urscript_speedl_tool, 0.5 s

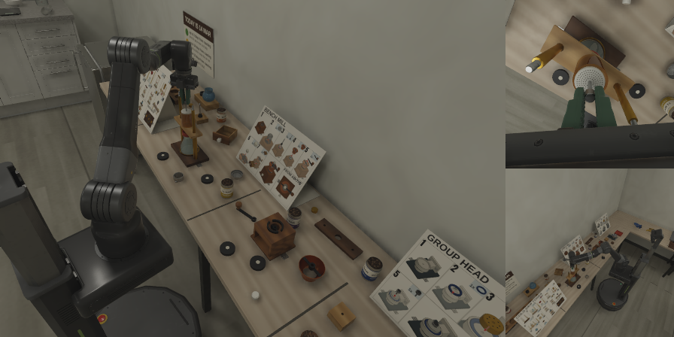R -254 688 1278, 0 100 -1, 96 0 -28, 12. Base. Camera 982, 4 64 77, 100 -7 0

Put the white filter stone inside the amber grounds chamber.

speedl(in_tool([0.002, -0.001, 0.023, 0.00, 0.00, 0.00]), a=5)
rq_move(254)
set_base([0.000, 0.000, 0.000])
